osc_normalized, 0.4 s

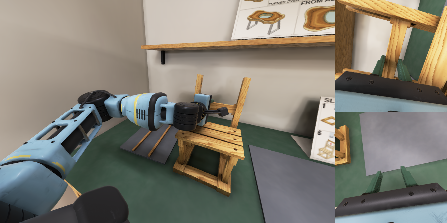R 456 -214 150, 55 16 -82, 27 -96 -1, 52. L 652 234 245, 98 6 -17, -17 -5 -98, 33. Base. Head 43 26. Camera 202 63 435, 66 61 -44, 68 -73 0

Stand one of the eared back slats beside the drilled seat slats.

[0.000, 0.000, 0.000, 0.000, 0.000, 0.000, 0.06, -0.012, -0.003, -0.074, 0.000, 0.000, 0.000, 1.00, 0.000, 0.000, 0.000, 0.000, 0.000]
